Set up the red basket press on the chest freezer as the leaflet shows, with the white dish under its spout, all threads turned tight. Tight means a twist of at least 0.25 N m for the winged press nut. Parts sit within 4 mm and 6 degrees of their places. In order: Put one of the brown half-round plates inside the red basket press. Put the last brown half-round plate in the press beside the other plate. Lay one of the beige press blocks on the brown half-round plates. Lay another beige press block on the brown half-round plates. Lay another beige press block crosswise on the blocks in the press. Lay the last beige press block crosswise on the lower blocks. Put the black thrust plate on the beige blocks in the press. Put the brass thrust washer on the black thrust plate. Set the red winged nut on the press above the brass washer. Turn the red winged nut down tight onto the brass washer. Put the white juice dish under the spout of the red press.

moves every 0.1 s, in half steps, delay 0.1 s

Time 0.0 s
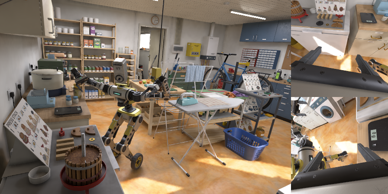C516 R369609657569563465432540439110e325604741 L503605609430559460462518591110e560622680

hold
R500496500 L489500495500502500500
R500488500 L470500488500504500500
R500478500 L444500478500508500500
R500470500 L423500468500510500500
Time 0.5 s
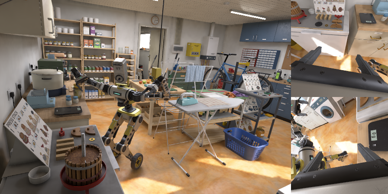C516 R369607657569563465432540439110e326603741 L497605606429559462465518592110e559621675

R500464500 L408500462500514500500
R500462500 L402500461500516500500
R500466500 L408500464500514500500
R500472500 L425500472500512500500
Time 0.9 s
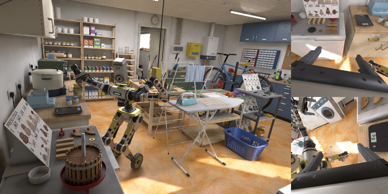C516 R369599657569564465431540439110e327600739 L476605599426560470476517595110e552622653

R500476500 L438500474498510502500e427568381
R502474498e506492497 L435500471500510502500e414556393
R502468500e511482490 L417498467500512502500
R500464500e515480490 L402498463498516500500
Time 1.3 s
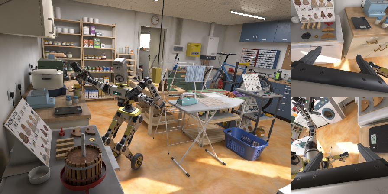C516 R369593657569563465432540439110e329597737 L461605593423559477484517597110e534633630

R498460500 L398500462500516500500
R500462500 L398500462500516500500
R500462500 L400500462498516500500
R500462500 L402500461498514500500
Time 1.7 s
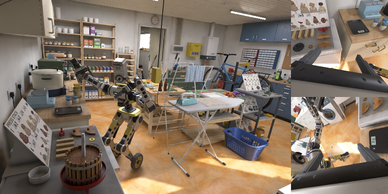C516 R369585657569564465431540439110e332593734 L439605584421560486496517598110e513633617

R500462500 L406500463500514500500
R500468500 L419500467500512502500
R502478500 L442500474498508502500
R502486500 L465500483
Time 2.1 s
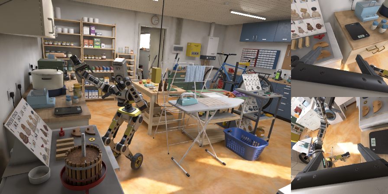C516 R369578657569563465431540439110e335590731 L421605578420560494505517598110e497629613

R500492500 L485500492
L495500497500500500500
hold
hold
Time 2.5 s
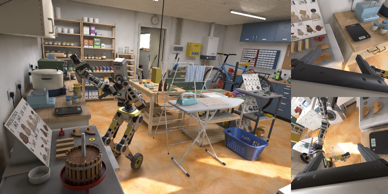C516 R369577657569563465431540439110e336589731 L419605577420560494505517598110e495628613

B500500503
B500500513
B500500529
L504500499 B500500546
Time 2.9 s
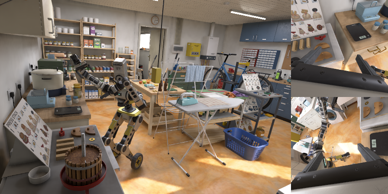C516 R372577653570563467434540437110e336589726 L425605576420560490501518598110e500628615

R504500497 B500500559
L504500499 B500500565
B500500566
B500500562
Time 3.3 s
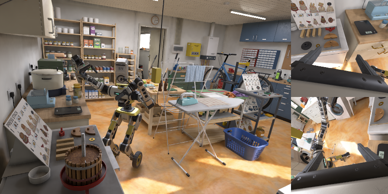C516 R388577640575564481447540425110e338589705 L455605574424560476483518597110e521628627

B500500554
B500500541
L498500500 B500500524
L496500501 B501500509
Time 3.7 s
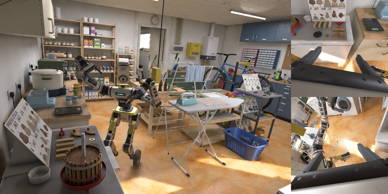C516 R400577633577564491457540419110e342589691 L475605577427559466470517594110e533628638

R496500501 L494500499 B505500506
B512500513
R500502498 B519500523
L504502499 B526501532
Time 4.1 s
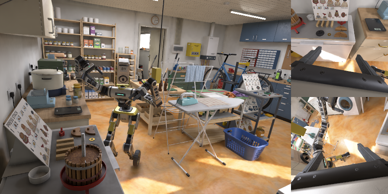C516 R402577627577563494460540417110e343589683 L479605573429560463467518593110e535628636

B532501540
R502500498 B538502547
B544502554
B549503560
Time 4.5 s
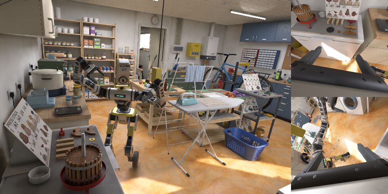C516 R414577606577563505472540413110e347589653 L498605564435560454454518587110e545628634

L502502500 B553503566
R502500500 B557504571
L502500500 B560504575
B563505578
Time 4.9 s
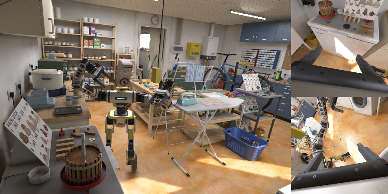C516 R438577577574563521491540409110e363589609 L529605554446560441437518575110e560628632

R502500500 L502500500 B564505580
B566505582
B566505582
B566505582
